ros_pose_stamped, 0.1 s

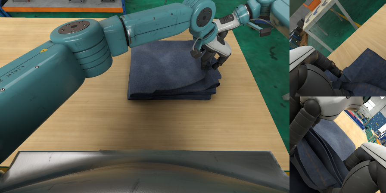R 570 -243 91, 0 20 -98, -2 98 20, 8, tips 16 24 124, 21 47 124, 7 46 125. L 464 -245 94, 0 -6 -100, -2 100 -6, 10, tips 13 -30 125, 23 -54 126, 3 -56 127. Base. Head 0 63. Camera 151 0 469, 45 0 -89, 0 -100 0
right_pose: {position: {x: 0.5702, y: -0.2428, z: 0.0914}, orientation: {x: 0.008, y: -0.995, z: -0.098, w: 0.000}}
right_gripper: {position: 0.0079}
right_thumb: {thumb_x: 0.0165, thumb_y: 0.0237, thumb_z: 0.1244}
right_index: {index_x: 0.0211, index_y: 0.0468, index_z: 0.1245}
right_middle: {middle_x: 0.0069, middle_y: 0.0462, middle_z: 0.1248}
left_pose: {position: {x: 0.4644, y: -0.2449, z: 0.0937}, orientation: {x: 0.009, y: -0.999, z: 0.031, w: 0.001}}
left_gripper: {position: 0.0101}
left_thumb: {thumb_x: 0.0135, thumb_y: -0.0300, thumb_z: 0.1246}
left_index: {index_x: 0.0230, index_y: -0.0541, index_z: 0.1260}
left_middle: {middle_x: 0.0035, middle_y: -0.0560, middle_z: 0.1266}
base: {forward: 0.0000, left: 0.0000, turn_left: 0.000}
head: {pan: 0.000, tilt: 1.108}

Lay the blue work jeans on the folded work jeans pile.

right_pose: {position: {x: 0.5708, y: -0.2509, z: 0.0923}, orientation: {x: 0.008, y: -0.997, z: -0.081, w: 0.000}}
right_gripper: {position: 0.0204}
right_thumb: {thumb_x: 0.0150, thumb_y: 0.0212, thumb_z: 0.1239}
right_index: {index_x: 0.0220, index_y: 0.0680, index_z: 0.1266}
right_middle: {middle_x: 0.0042, middle_y: 0.0710, middle_z: 0.1263}
left_pose: {position: {x: 0.4648, y: -0.2447, z: 0.0969}, orientation: {x: 0.008, y: -0.998, z: 0.066, w: -0.001}}
left_gripper: {position: 0.0206}
left_thumb: {thumb_x: 0.0155, thumb_y: -0.0235, thumb_z: 0.1241}
left_index: {index_x: 0.0218, index_y: -0.0702, index_z: 0.1260}
left_middle: {middle_x: 0.0045, middle_y: -0.0716, middle_z: 0.1256}
base: {forward: 0.0000, left: 0.0001, turn_left: 0.000}
